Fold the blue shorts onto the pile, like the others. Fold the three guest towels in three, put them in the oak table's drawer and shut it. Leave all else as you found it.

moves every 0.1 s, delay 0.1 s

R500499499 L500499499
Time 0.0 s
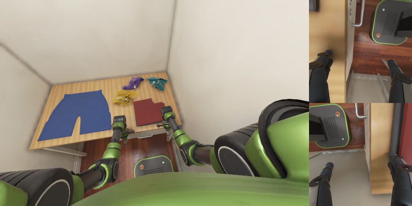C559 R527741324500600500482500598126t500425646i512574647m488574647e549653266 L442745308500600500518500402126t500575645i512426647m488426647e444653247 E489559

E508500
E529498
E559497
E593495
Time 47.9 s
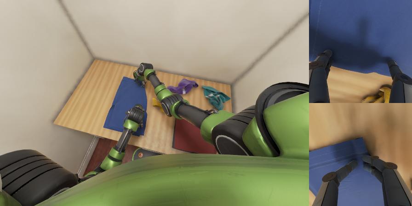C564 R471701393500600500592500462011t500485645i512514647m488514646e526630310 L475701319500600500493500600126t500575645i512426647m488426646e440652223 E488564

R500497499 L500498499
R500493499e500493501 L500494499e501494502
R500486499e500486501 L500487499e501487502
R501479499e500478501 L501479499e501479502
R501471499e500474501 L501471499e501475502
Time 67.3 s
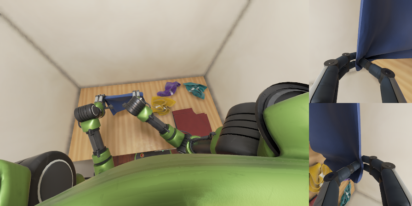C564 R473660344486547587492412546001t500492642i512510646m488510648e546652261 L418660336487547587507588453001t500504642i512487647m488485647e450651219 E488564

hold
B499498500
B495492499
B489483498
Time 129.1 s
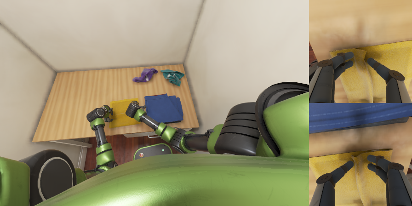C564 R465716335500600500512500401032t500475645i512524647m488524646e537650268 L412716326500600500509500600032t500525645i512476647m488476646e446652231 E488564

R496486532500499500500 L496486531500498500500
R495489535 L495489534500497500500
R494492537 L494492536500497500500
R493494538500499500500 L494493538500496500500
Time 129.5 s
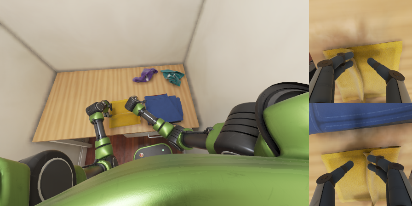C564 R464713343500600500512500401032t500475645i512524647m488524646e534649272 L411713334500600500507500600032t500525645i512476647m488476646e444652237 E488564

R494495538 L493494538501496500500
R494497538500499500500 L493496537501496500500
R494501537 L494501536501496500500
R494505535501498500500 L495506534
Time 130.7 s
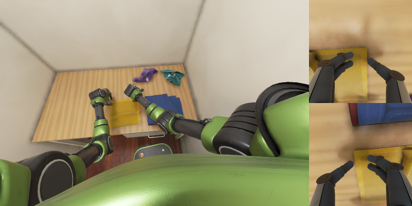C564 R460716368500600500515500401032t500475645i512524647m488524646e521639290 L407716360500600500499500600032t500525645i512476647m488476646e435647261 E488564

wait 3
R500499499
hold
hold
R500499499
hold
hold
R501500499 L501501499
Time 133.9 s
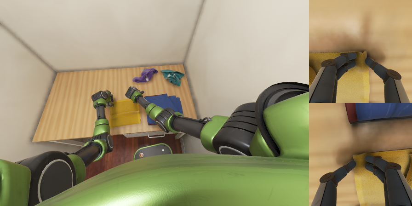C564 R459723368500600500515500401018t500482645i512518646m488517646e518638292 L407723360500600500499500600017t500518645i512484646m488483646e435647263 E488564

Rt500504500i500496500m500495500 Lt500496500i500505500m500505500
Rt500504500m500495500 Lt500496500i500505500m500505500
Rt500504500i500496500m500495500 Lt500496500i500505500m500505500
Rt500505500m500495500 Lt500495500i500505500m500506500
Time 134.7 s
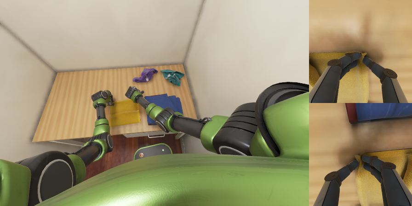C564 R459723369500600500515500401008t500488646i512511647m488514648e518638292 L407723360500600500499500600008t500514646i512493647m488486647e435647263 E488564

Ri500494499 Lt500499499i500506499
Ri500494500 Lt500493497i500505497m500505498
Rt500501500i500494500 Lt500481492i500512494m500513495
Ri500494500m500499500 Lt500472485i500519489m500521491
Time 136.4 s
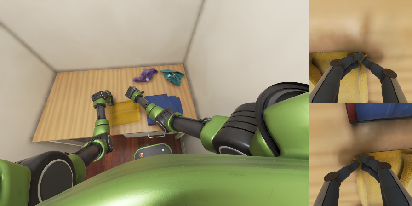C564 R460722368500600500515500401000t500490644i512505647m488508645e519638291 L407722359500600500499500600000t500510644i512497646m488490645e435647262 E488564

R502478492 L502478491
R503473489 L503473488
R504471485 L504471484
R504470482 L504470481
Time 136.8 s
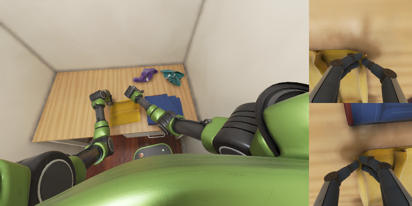C564 R460715365500600501515501401000t500491644i512505647m488508645e522641287 L407715356500600500499500600000t500510644i512497646m488490645e437649257 E488564

R504472479 L504472478
R505475476 L504474476
R506478474 L505478474501500500500
R506482471501499500500 L505482472502500501500
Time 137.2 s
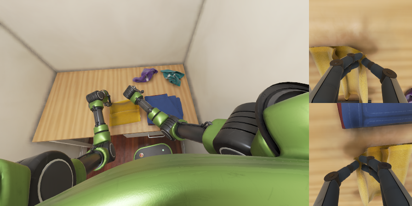C564 R461707358500600501515501401000t500491644i512505647m488508645e527645281 L408707349500600500499500600000t500510644i512497646m488490645e439650250 E488564

R506485469502500501500 L506485469503500501500
R506487467503500501500 L506487467503500501500
R506490467504500501500 L506490466503500500500
R507493467504500500500 L506493466503500500500
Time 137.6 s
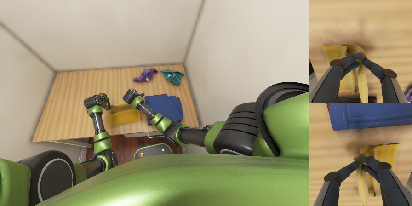C564 R462703350499600503515503401000t500491644i512505647m488508645e531647275 L410703341499600503499497600000t500510644i512497646m488490645e442652242 E488564

R507499467504500500500 L506499467504500500500
R507504467504500500500 L506504467505500501500
R506511467505500501500 L506510468505500501500
R506515468505500501500 L506515468505500501500
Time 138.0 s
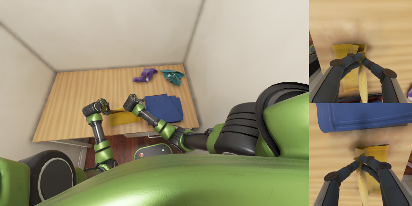C564 R464703339499600508515508402000t500491644i512505647m488508645e538650267 L412703330499600509499491600000t500510644i512497646m488490645e447652228 E488564

R506518470505500501500 L506518470505500501500
R506520472505500501500 L505520472506500501500
R505523474506500501500 L505522474506500501500
R504524477506500501500 L504524477506499501500
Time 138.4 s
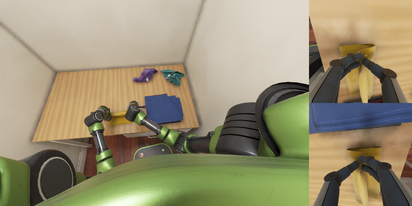C564 R466710330498599514515514402000t500491644i512505647m488507645e544652262 L413710321498599514499486599000t500510644i512497646m488491645e452651219 E488564

R504523481506500501500 L504523480505499501500
R503521485 L503521485505500501500
R503516489503500500500 L502516489
R502511493502500500500 L501511493503500500500
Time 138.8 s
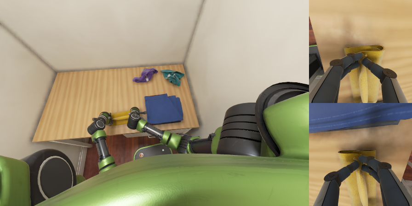C564 R466716325498598520515520403000t500491644i512505647m488507645e547652259 L414716316497598520499480598000t500510644i512497646m488491645e456649214 E488564

hold
hold
hold
hold
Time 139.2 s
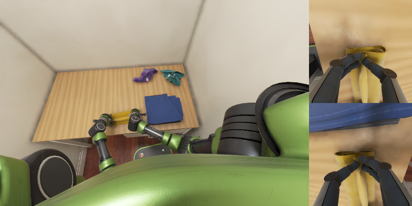C564 R467718324498598521515521403000t500491644i512505647m488507645e547652259 L414718315498598521498479598000t500510644i512497646m488491645e457649213 E488564

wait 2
R501500499499500500500 L501499499499500500500i500521488
R500500500498500500500t500519489i500484490m500488493 L501499500497500500500t500480489i500514492m500513494
R500499501495500500500t500502497i500502497m500503499 L501499501495500500500t500498497i500496498m500499499
R500499502492500499500t500486501i500518500m500516501 L501499502492500499500t500514501i500481501m500486502
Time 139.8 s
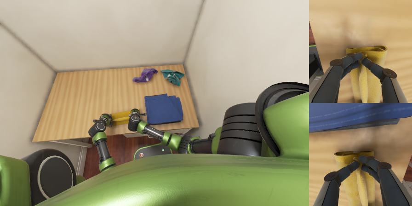C564 R467718325498598519515519403000t500491643i512505646m488508645e547652259 L414718316498598519498481598000t500510644i512496646m488490645e456649214 E488564

R499499503489500499500t500481503i500521501m500518502 L501500503489500499500t500518501i500477501m500484501
R498499504486500498500t500481503i500520501m500517502 L501500504486500498500t500518502i500480501m500485501
R498499504484500498500t500491501i500509500m500508501 L501500505484500498500t500508501i500490500m500493500
R499500504483500498500t500498500m500502500 L501499505483500498500t500502500i500497500m500498500
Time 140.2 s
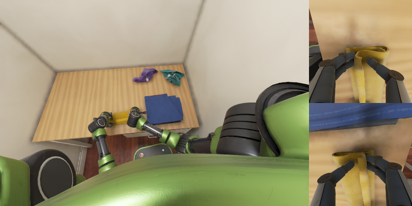C564 R466718325499600509515510402032t500474645i512524647m488524646e544652261 L414718316499600510498490600032t500526645i512476646m488476646e453650217 E488564

R499500504485500499500t500501500 L501499504484500498500t500499500
R499500503487500499500i500499500m500499500 L502499503487500498500t500496500i500502500m500503500
R500499502490500499500 L502499501490500499500t500492498i500506499m500506499
L501499501493500499500t500488497i500510498m500510498
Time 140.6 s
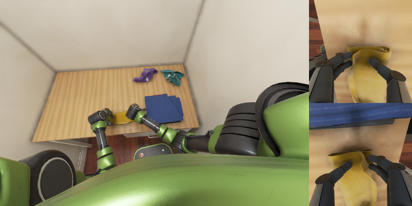C564 R466719326501600492515492401037t500472645i512527646m488526646e540651265 L414718317501600492499508600036t500527645i512474646m488474646e449652225 E488564

L501499500t500492498i500507499m500507499
R500500499498500500500 Lt500497500m500503500
Lt500510503i500493502m500493502
hold
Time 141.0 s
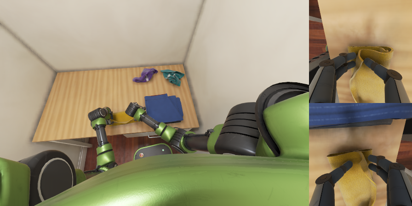C564 R466718326501599487515487402036t500473646i512526646m488526646e538650267 L415718317502599486499514599018t500517643i512482645m488482645e447652228 E488564

R501499499
Lt500503500i500497500m500497500
hold
hold
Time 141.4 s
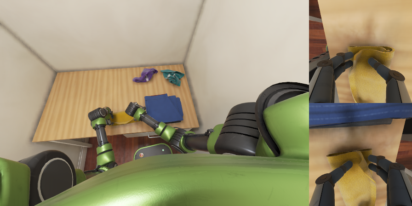C564 R466718326501599486515486402036t500473646i512526646m488526646e538650267 L415718318502599486499514599036t500527645i512474647m488474647e447652228 E488564

hold
R500500498 L502500498
R499500495 L503500495499500500500
R497501492499500500500 L505500492
R496501488498500499500 L507500489498500500500
R496501484497500499500 L509501486498500500500
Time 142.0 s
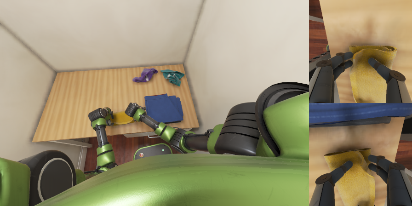C564 R465719325501599485515485402036t500473646i512526646m488526646e538650267 L415719316502599485499515599036t500527645i512474647m488474647e448652228 E488564

R497500481 L509501482498500500500
R498500478 L509501479
R499500476 L509500477499500500500
R500500475 L509500477
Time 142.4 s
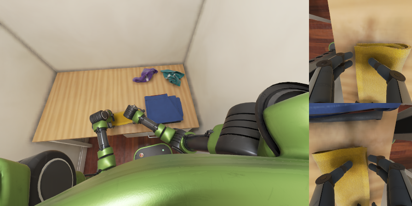C564 R464719318502599483515483403036t500473646i512526646m488526646e538651265 L418719310502599483499517599036t500527645i512474647m488474647e450652222 E488564

R501500477 L508499478
R501500481 L506500481
R501498485499500500500 L504497486
R501495489498500500500 L503495489499500500500
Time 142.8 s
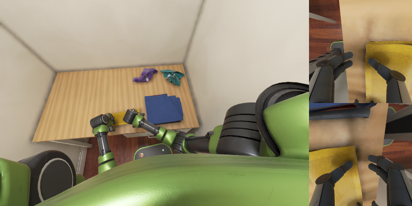C564 R464719312502599483515483403036t500473646i512526646m488526646e540651263 L420719304502599483499517599036t500527645i512474647m488474647e452651217 E488564

R501489492 L502489492498500500500
R501483493498500500500 L502483493
R502480495498500500500 L501480495498500500500
R501479496498500500500 L501479496498500500500
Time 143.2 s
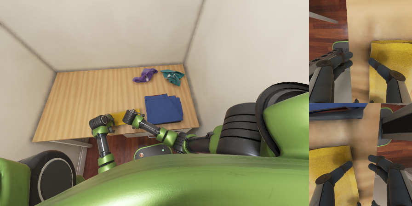C564 R464716310502598481515481403036t500473646i512526646m488526646e541651263 L420716302502598482499518598036t500527645i512474647m488474647e453650215 E488564

R501483497 L501483497
R501487498 L501487498
L501492499499500500500
R501495499
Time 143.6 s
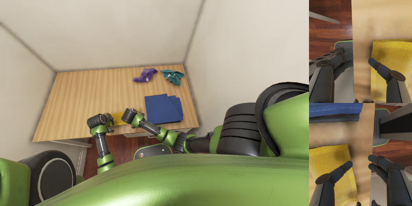C564 R464711309502598480515480403036t500473646i512526646m488526646e541651263 L420711301502598480499520598036t500527645i512474647m488474647e453650215 E488564

hold
hold
hold
R501499500t500499500i500501500m500501500 L501498499t500501500i500499500m500499500
R502496502t500498500i500502500m500502500 L500496501t500502500i500498500m500498500
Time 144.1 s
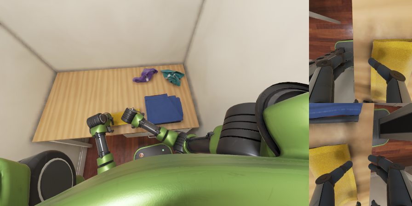C564 R464710309502598480515480403036t500473646i512526646m488526646e541651262 L421710301502598480499521598036t500527645i512474647m488474647e452650216 E488564

R503492505501501500500 L500491505501501500500
R506484510502502500500 L500483511502503500500
R509475516503503500500 L500475518504504500500
R513466524504505500500 L500465527505506499500
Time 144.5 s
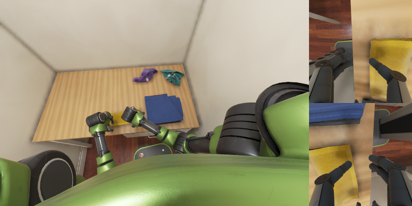C564 R465706312502598481514481403040t500471646i512528646m488528647e542651263 L420706304502598481501519598040t500529645i512472647m488472647e452651217 E488564

R516458531506506500500 L501458535506507499500
R517456537507506500500 L502456540506508499500
R518458541507506500500 L502458543507509500500
R518463544506506499500 L503463546506508500500
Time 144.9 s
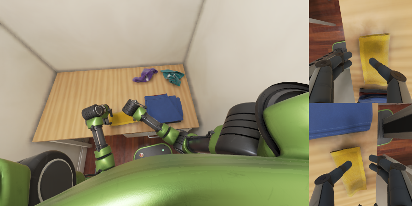C564 R469695321501599487508487401040t500471646i512528646m488528647e541651264 L420695314501599487508513599040t500529645i512472647m488472647e449652224 E488564

R518469545505505499500 L503468547506507500500
R518473547504504500500 L504472549504506500500
R518475550504503500500 L505475550504506500500
R518477551504503500500 L507477552503506500500
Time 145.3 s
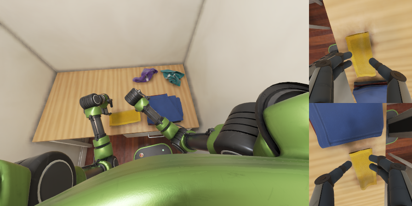C564 R476684338500600492502492400040t500471646i512528646m488528647e538650269 L421684332500600492516507598040t500529645i512472647m488472647e443652240 E488564

R517478553503503500500 L509478554503505500500
R517480555503503500500 L510479555503505500500
R517481557503502500500 L511481556503505500500
R518483559503502500500 L512483558503505500500
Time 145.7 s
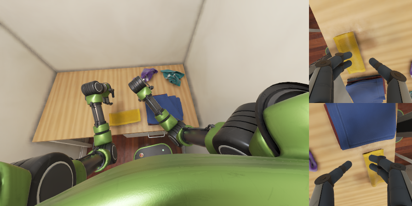C564 R481678355500600495499495400040t500471646i512528646m488528647e534648278 L424678349500600495522505597040t500529645i512472647m488472647e440650255 E488564

R517485560503502500500 L514484559503505500500
R517487562503503500500 L515486561503505500500
R516489562503503500500 L516488561503505500500
R515492557 L514492555503504500500
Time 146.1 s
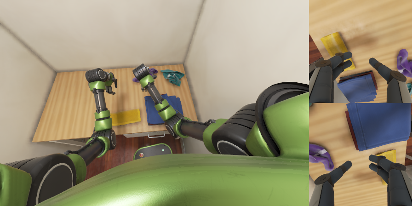C564 R485674372500600497497497400040t500471646i512528646m488528647e532644286 L428674366500600497527503596040t500529645i512472647m488472647e439646267 E488564

R512494549503502501500 L513494547503503500500
R509496536 L509497534502502500500
R506497524 L507497522502502500500
R504498512 L504498511
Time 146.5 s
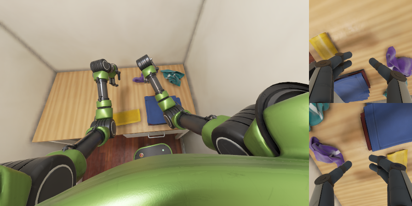C564 R489672388500600499495499400040t500471646i512528646m488528647e529639297 L432672381500600499530501595040t500529645i512472647m488472647e438638281 E488564

R502499505
hold
hold
hold
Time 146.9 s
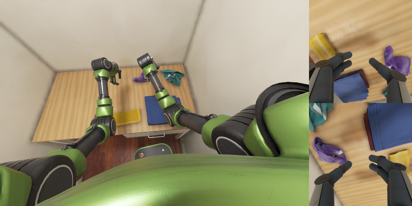C564 R489672390499600500495500400040t500471646i512528646m488528647e529638299 L432672382500600500531500595040t500529645i512472647m488472647e438638282 E488564

hold
B501500500
B506499498
B515497495
B526494492
B536492490
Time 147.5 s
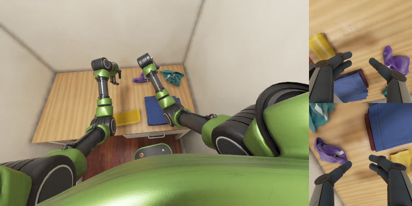C563 R489672391500600500495500400040t500471646i512528646m488528647e530638303 L432672384500600501531499595040t500529645i512472647m488472647e439638287 E488564

B543490488
B547489486
B548488485
B546489486
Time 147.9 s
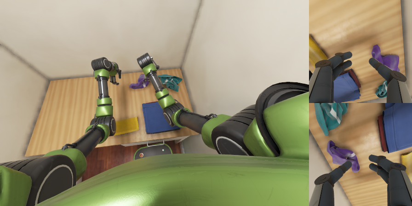C564 R489673390500600500495500400040t500471646i512528646m488528647e530638301 L432673383500600500531500595040t500529645i512472647m488472647e439638285 E488564

B540491488
B533493490
B524495493
B513497496
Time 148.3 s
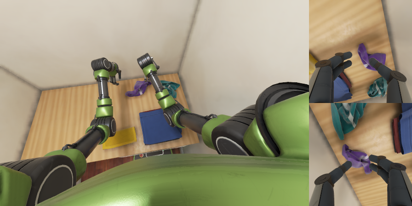C564 R489672389499600500495500400040t500471646i512528646m488528647e529638298 L432672381500600500531500595040t500529645i512472647m488472647e438638281 E488564

hold
hold
hold
hold
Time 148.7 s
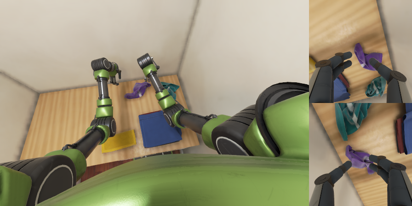C564 R489672389499600500495500400040t500471646i512528646m488528647e529638298 L432672382500600500531500595040t500529645i512472647m488472647e438638282 E488564

hold
hold
hold
hold
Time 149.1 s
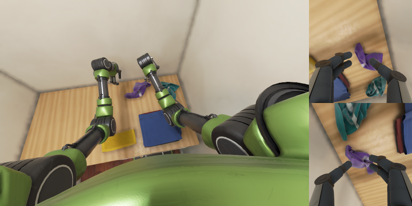C564 R489672390500600500495500400040t500471646i512528646m488528647e529638299 L432672383500600500531500595040t500529645i512472647m488472647e438638282 E488564

hold
hold
hold
hold
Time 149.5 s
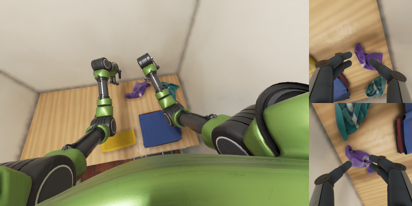C564 R489672390499600500495500400040t500471646i512528646m488528647e529638299 L432672382500600500531500595040t500529645i512472647m488472647e438638282 E488564

hold
R501501499 L501501499
R501507498e499507501 L501507498e500507502
R501516498e499516501 L501516498e500516501
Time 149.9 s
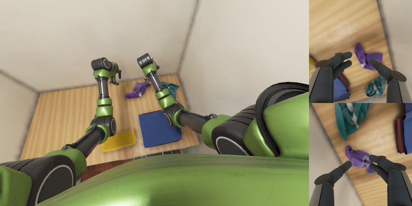C564 R489672390499600500495500400040t500471646i512528646m488528647e529638298 L432672382500600500531500595040t500529645i512472647m488472647e438638282 E488564

R500526499e500524501 L500526498e500524501
R500532499e500527501 L500532499e500527501
R500532500e500527501 L500532500e500527501
R500529499e500527501 L500530500e500527502
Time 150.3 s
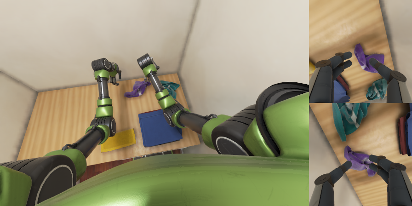C564 R489674390499600500495500400040t500471646i512528646m488528647e529640298 L432673382500600500531500595040t500529645i512472647m488472647e438639282 E488564

R501528499e500527501 L501528499e500527502
R501526498e499527502 L501526498e500527502
R501521499e499526503 L501521498e500526503
R501513499e499519503 Le499519503
